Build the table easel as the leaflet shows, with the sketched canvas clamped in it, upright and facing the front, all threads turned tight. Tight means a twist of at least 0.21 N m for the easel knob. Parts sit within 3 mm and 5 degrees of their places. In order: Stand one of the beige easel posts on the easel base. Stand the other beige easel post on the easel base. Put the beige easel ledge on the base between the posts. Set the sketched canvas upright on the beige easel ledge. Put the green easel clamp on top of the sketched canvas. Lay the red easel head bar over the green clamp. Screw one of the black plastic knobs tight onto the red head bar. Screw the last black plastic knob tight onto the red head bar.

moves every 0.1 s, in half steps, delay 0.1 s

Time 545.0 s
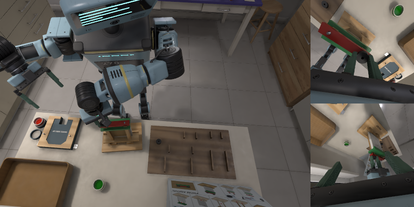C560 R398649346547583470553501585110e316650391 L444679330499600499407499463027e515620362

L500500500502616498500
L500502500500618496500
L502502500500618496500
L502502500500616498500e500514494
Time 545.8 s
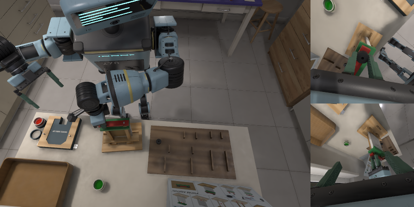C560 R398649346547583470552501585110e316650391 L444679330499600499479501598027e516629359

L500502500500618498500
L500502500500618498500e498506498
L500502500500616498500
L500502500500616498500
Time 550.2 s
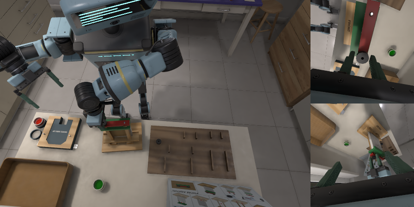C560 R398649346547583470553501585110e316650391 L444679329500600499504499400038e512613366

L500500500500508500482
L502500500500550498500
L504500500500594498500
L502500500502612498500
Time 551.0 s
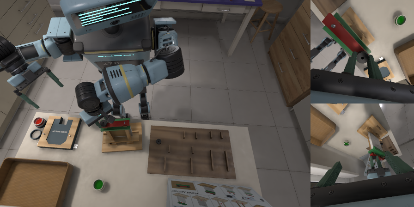C560 R398649346547583470553501585110e316650391 L444679329499600499418499443027e515619363

L500502500500616496500
L500502500500618496500
L500502500500616496500
L500502500500618496500
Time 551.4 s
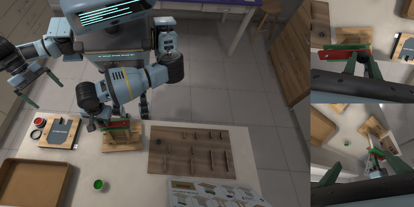C560 R398649346547583470553501585110e316650391 L444679330499600499404500527027e516624360

L500502498500618496500e500514496
L500502498500618496500
L500502498500616498500
L500502500500618498500
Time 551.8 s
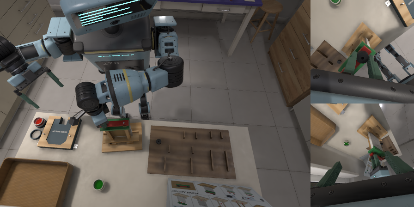C560 R398649346547583470553501585110e316650391 L444679330500600499469501595027e516629359

L500502500498618498500
L500504500498620498500
L500504500500618498500e502510498
L500504498500616498500
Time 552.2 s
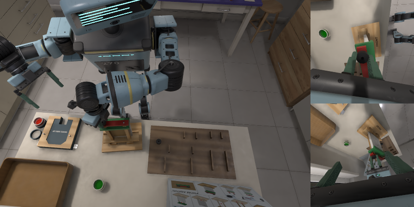C560 R398649346547583470553501585110e316650391 L444679330500600499545501589027e516632358

L500504498500616498500
L500504500500616498500
L500504500500618498500
L500504500500618498500
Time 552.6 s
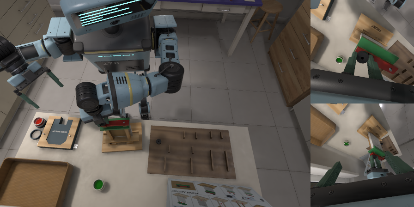C560 R398649346547583470553501585110e316650391 L444679330499600499599501513027e516635357

L500504500500616498500
L500504500500618498500e496504498
L500504500500610498500
L500504500500570498500
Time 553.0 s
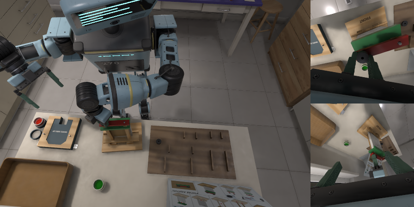C560 R398649346547583470552501585110e316650391 L444679330499600499580500441027e516637357

hold
hold
hold
L500504498498452500511
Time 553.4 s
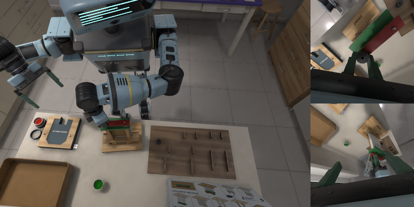C560 R398649346547583470552501585110e316650391 L444679330499600499559500419027e516637357

L500506498498402500500
L500504498498382500500
L500500500500382500500
L500500500500382500500
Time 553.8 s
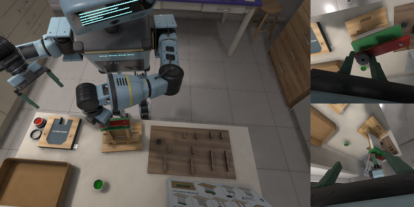C560 R398649346547583470553501585110e316650391 L444680329500600499597500474038e516636357

L500500500500384500500e500484504
L500500500498382500500
L500500500498384500500
L498500500500384502500
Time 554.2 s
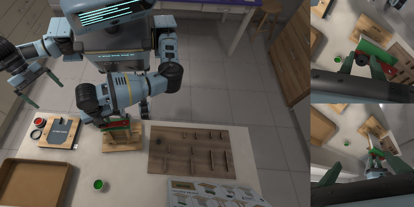C560 R398649346547583470553501585110e316650391 L444680329500600500588500548038e516633357

L500500500500382502500
L500500500498382500500
L500498500498382500500e500480506
L500500500500382502500
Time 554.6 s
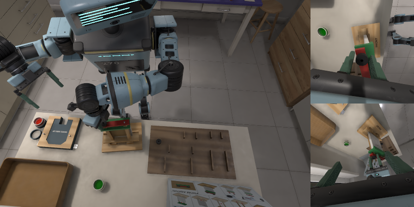C560 R398649346547583470553501585110e316650391 L444680329500600500519500598038e516631358

L500500500500382502500
L500500500500384500500
L500498500500384500500e498476508
L500500500498382500500
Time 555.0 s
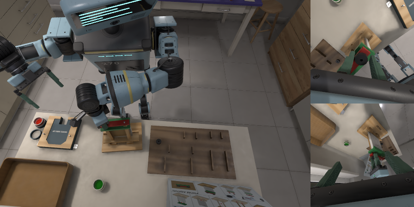C560 R398649346547583470553501585110e316650391 L444680329499600500429499571038e516626360

L500500500498382500500
L500500500500382502500
L500498500500382502500
L500498500500382500500
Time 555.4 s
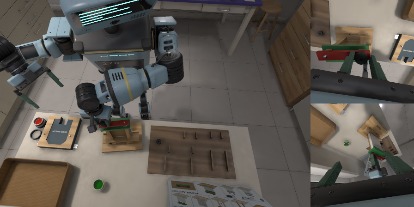C560 R398649346547583470552501585110e316650391 L444680329499600499400499502038e516623361

L498500500500384500500e488472512
L498500500500384502500
L500500500498382502500
L502500500500382500500
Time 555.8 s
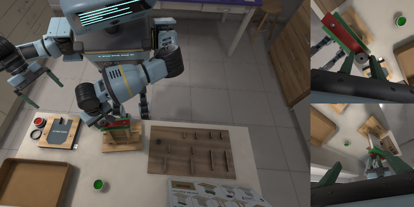C560 R398649346547583470553501585110e316650391 L444680329499600499434499424038e514617363

L500498500500392500500
L498500500500430500500
L500500500500474500500
hold
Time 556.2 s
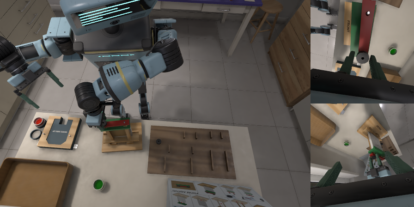C560 R398649346547583470553501585110e316650391 L444680329500600499503499400038e512613366

hold
L502500500500550500474
L502498500500600498500
L502498498502618498500
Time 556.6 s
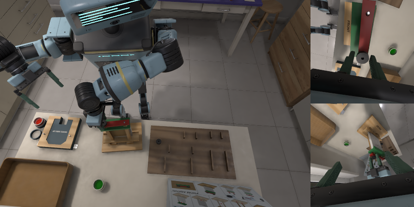C560 R398649346547583470552501585110e316650391 L444679329499600499478498402029e513615364

L502500498502618498500
L502500500500620498500
L500500502500620498500e504518492
L500500502502620498500
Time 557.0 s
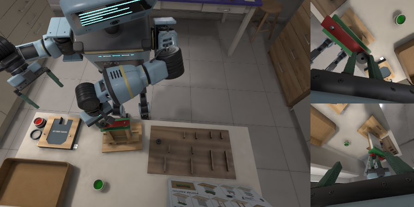C560 R398649346547583470553501585110e316650391 L444679329499600499411499455028e515621362

L500502500502614496500
L500502500500586498500
L500502500500556498500
L502500500500542498500
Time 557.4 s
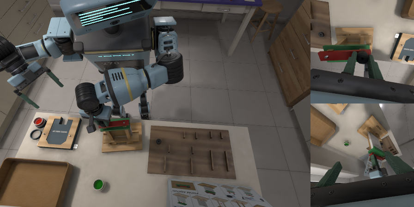C560 R398649346547583470553501585110e316650391 L444679329500600499402500521028e516624360

L502500500500540498500
L500500500498540498500
L500500500498542498500
L500500500500556498500
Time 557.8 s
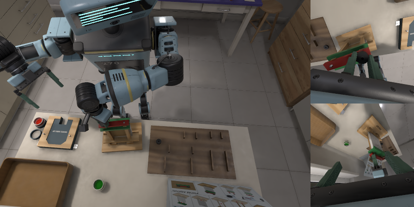C560 R398649346547583470553501585110e316650391 L444679329500600499414501550028e516626360

L500500500500572498500
L500500500500568500500
L500500500500556500500e504502500
L500500500500538500500
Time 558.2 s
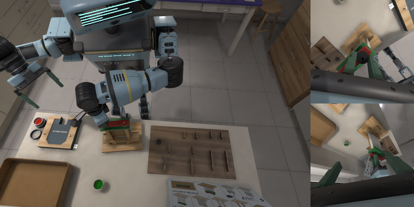C560 R398649346547583470552501585110e316650391 L444679330500600499446501584027e516628359

L500500500500524500500
L500500500500518500500
L500500500500518500500
L500500500500516500500
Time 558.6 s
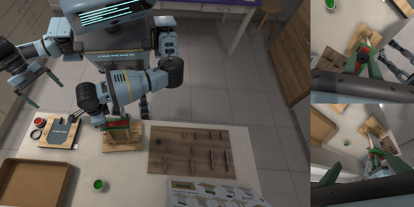C560 R398649346547583470552501585110e316650391 L445679330500600499466501594027e516628359

L500500500500518498500
L500500500500530498500
L498500500500542500500
L498500500500536500500
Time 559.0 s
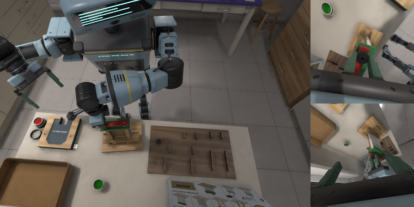C560 R398649346547583470553501585110e316650391 L444679329500600499486501599027e516629359

L500500500500524500500
L500500500500518500500
L500500500500518500500
L500500500500500500500
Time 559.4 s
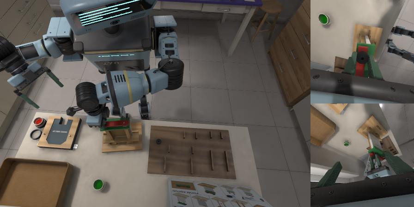C560 R398649346547583470553501585110e316650391 L444679329500600499503501600027e516630358

hold
hold
hold
hold
L500500500500506500500
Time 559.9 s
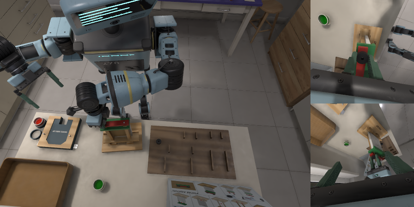C560 R398649346547583470553501585110e316650391 L445679329500600499503501600027e516630358

L500500500500538500500
L500500498500568500500
L500500500500552498500
L500500500500522500500
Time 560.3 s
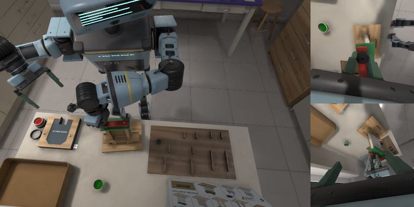C560 R398649346547583470553501585110e316650391 L445679329500600499532501595027e516631358

hold
hold
L500500500500502500519
hold
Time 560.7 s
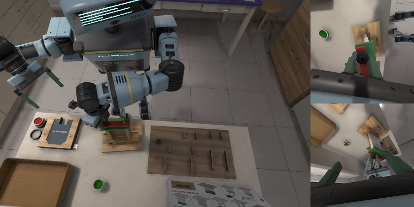C560 R398649346547583470553501585110e316650391 L445679329500600499536501593027e517631358

hold
hold
L500496500
L502468500
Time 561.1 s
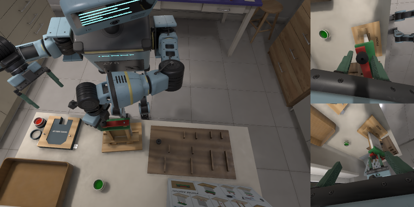C560 R398649346547583470553501585110e316650391 L445679329500600499537501593046e517631358

L512442502500498500500
L550444501500484500500
L588466502500466500500
L608496514500448500500
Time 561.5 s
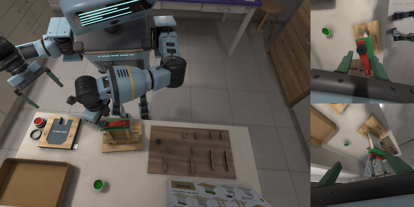C560 R397649346547583470553501585110e316650391 L449670329500600498532502595046e520627359

L609520528500436500500e608498524
L597540544502428500500e607506530
L585552554502422500500e597508534
L577566555502418500500
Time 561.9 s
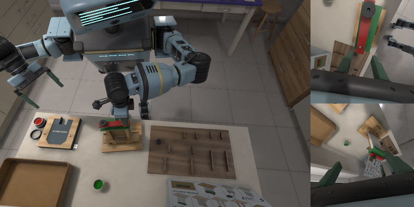C560 R398650346547583470552500585110e316650391 L474675336500600499480501598046e548627366

L573572547500416500500
L570584525500416500500
L566590497502416500500
L561592473502420500500
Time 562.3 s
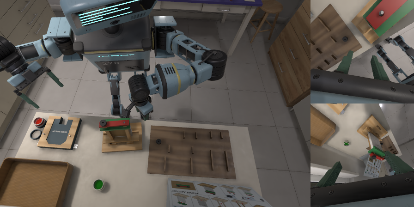C560 R398649346547583470552501585110e316650391 L490691344500600499426500568046e563635372

L555590459500424500500e526538509
L551588451500430500500e514536504
L547582451500440498500
L539568459500456498500
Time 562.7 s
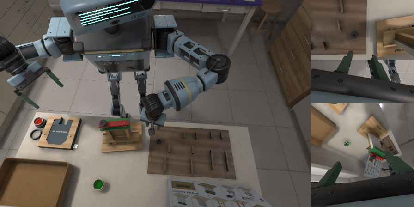C560 R398649346547583470553501585110e316650391 L500709336499600501403499524046e567641373

L529550469498472500500
L516526484498486500500
hold
hold
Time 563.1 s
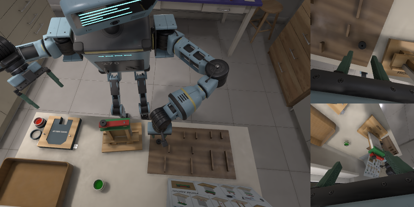C560 R398649346547583470553501585110e316650391 L507720329500600501400500500046e568647373

hold
hold
L500540502
L498580502
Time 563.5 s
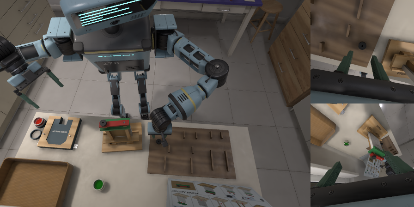C560 R398649346547583470552501585110e316650391 L506720329500600500400500500046e567648373

L498594504500500502500
L500578500498500502500e492534494
L500558500
L500538502
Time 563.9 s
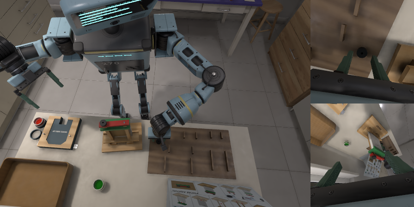C560 R398649346547583470553501585110e316650391 L506739329499600500400499500046e565657371

L500520502
L500506500
hold
L500500500
